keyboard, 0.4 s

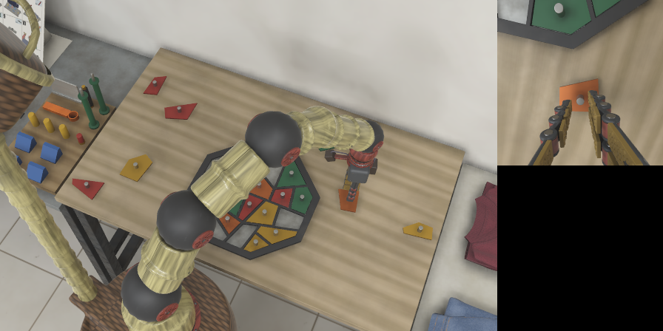R 286 1493 842, 0 100 0, 16 0 99, 25. Base. Camera 1550, -1 85 53, 100 1 0

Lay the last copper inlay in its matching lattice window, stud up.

> f1 w1
